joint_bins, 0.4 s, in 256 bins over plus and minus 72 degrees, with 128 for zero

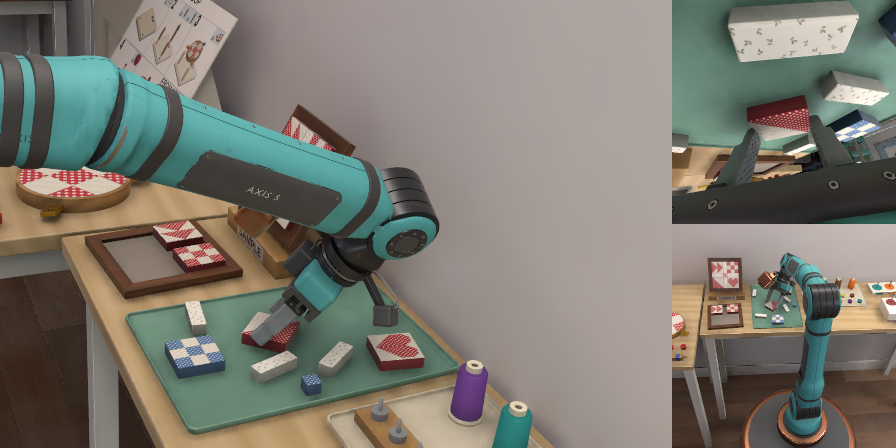R joints -25 -1 115 27 93 -137, 439 289 29, -56 23 -80, -38 -93 0, 56. Camera 366 -694 635, 13 90 -43, 99 -10 9

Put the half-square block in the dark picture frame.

128 127 126 128 130 129 121
